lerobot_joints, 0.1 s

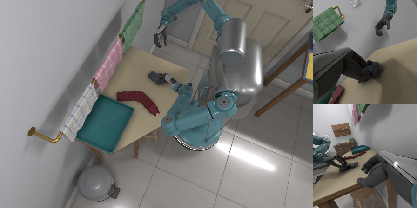R joints 108 60 -148 80 -163 -63 -73, 436 -284 880, -42 72 -55, 80 58 16, 26, tips 15 26 124, 21 67 125, 4 67 125. L joints 70 23 -117 123 -30 -75 99, 397 -46 826, 48 -33 -81, -67 45 -59, 6, tips 15 -35 125, 21 -56 126, 4 -56 127. Torso joints 259. Base. Camera 464 761 2213, -3 -41 -91, -99 -14 10
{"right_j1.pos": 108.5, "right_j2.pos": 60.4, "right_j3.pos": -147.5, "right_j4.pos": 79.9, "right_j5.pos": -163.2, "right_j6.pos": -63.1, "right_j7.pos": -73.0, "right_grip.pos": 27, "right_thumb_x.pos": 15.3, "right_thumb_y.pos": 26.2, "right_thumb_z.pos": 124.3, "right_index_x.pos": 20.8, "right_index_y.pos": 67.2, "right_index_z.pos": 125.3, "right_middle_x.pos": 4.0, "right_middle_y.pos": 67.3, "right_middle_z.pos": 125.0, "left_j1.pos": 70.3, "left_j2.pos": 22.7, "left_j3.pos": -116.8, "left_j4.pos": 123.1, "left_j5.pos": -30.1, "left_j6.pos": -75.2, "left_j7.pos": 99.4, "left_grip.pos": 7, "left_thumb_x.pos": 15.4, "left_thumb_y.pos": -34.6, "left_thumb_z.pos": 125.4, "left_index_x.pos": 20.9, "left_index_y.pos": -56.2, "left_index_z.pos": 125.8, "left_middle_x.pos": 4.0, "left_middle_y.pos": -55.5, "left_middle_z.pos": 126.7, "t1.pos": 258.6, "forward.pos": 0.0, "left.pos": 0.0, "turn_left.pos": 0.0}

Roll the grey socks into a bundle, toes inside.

{"right_j1.pos": 108.4, "right_j2.pos": 60.4, "right_j3.pos": -147.5, "right_j4.pos": 79.8, "right_j5.pos": -163.2, "right_j6.pos": -63.2, "right_j7.pos": -73.0, "right_grip.pos": 27, "right_thumb_x.pos": 15.2, "right_thumb_y.pos": 26.3, "right_thumb_z.pos": 124.3, "right_index_x.pos": 21.0, "right_index_y.pos": 67.8, "right_index_z.pos": 125.4, "right_middle_x.pos": 4.0, "right_middle_y.pos": 67.5, "right_middle_z.pos": 124.7, "left_j1.pos": 70.5, "left_j2.pos": 22.4, "left_j3.pos": -116.4, "left_j4.pos": 122.9, "left_j5.pos": -29.5, "left_j6.pos": -74.9, "left_j7.pos": 99.2, "left_grip.pos": 0, "left_thumb_x.pos": 15.4, "left_thumb_y.pos": -36.8, "left_thumb_z.pos": 124.1, "left_index_x.pos": 20.8, "left_index_y.pos": -50.3, "left_index_z.pos": 124.9, "left_middle_x.pos": 4.0, "left_middle_y.pos": -53.5, "left_middle_z.pos": 125.7, "t1.pos": 258.5, "forward.pos": 0.0, "left.pos": 0.0, "turn_left.pos": 0.0}
